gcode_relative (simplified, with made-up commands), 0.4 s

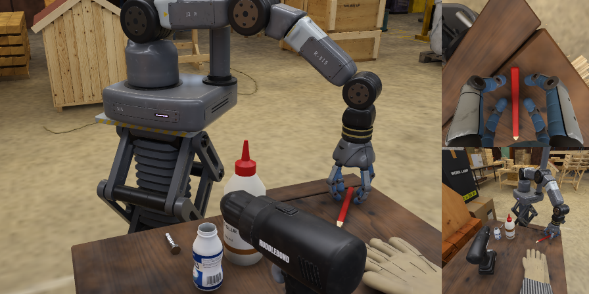R 68 511 12, 0 0 -100, 71 71 0, 42, tips 0 -28 123, 28 0 123, 0 28 123, -28 0 123. Camera 935 594 466, -84 -37 -39, -41 91 0

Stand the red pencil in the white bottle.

G91 G1 X0.0 Y0.0 Z0.0 A0.0 B0.0 C0.0 S18.8
M100 (thumb) 0.0 12.0 -0.1
M100 (index) -12.5 0.0 0.2
M100 (middle) 0.0 -11.3 -0.1
M100 (ring) 10.7 0.0 -0.2
